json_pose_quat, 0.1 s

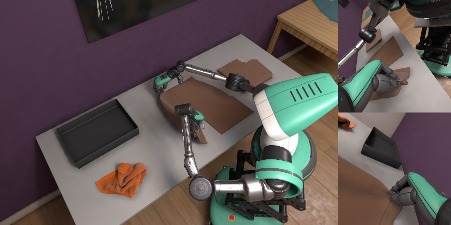R 705 -302 92, 14 8 -99, 87 46 16, 1, tips 16 36 126, 22 53 126, 3 52 126, -13 49 123, -28 49 109. L 430 -20 203, 8 13 -99, 54 83 15, 0, tips 16 -38 125, 21 -52 126, 3 -49 125, -12 -48 122, -28 -49 110. Base. Camera 363 687 1279, 16 -58 -80, -96 -27 0
{"right": {"position": [0.705, -0.302, 0.092], "rotation": [0.039, 0.514, 0.854, 0.071], "gripper": 0.001, "thumb": [0.016, 0.036, 0.126], "index": [0.022, 0.053, 0.126], "middle": [0.003, 0.052, 0.126], "ring": [-0.013, 0.049, 0.123], "little": [-0.028, 0.049, 0.109]}, "left": {"position": [0.430, -0.020, 0.203], "rotation": [0.022, 0.284, 0.956, 0.073], "gripper": 0.000, "thumb": [0.016, -0.038, 0.125], "index": [0.021, -0.052, 0.126], "middle": [0.003, -0.049, 0.125], "ring": [-0.012, -0.048, 0.122], "little": [-0.028, -0.049, 0.110]}, "base": [0.000, 0.000, 0.000]}

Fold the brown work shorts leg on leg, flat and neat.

{"right": {"position": [0.700, -0.307, 0.100], "rotation": [0.043, 0.514, 0.853, 0.079], "gripper": 0.000, "thumb": [0.022, 0.084, 0.097], "index": [0.018, 0.024, 0.111], "middle": [0.005, 0.036, 0.118], "ring": [-0.012, 0.047, 0.121]}, "left": {"position": [0.417, -0.036, 0.218], "rotation": [0.025, 0.279, 0.957, 0.080], "thumb": [0.022, -0.085, 0.097], "index": [0.017, -0.024, 0.112], "middle": [0.005, -0.037, 0.119]}}
